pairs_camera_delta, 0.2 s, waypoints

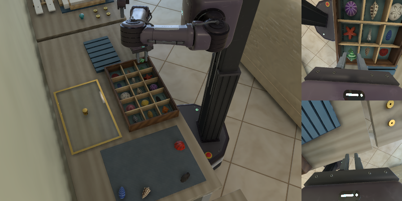R -167 -506 1756, -1 62 78, -10 -78 62, 16. L -46 -217 1579, 0 63 78, -94 26 -21, 32. Base. Camera 1198, 0 -62 -79

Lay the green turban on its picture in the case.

R: position x=+0 y=+0 z=+0 | L: position x=+4 y=-1 z=+26 rotation rx=+0.4 ry=-0.6 rz=-0.9 grip=-4 | base forward=+0 left=+0 turn_left=+0.0
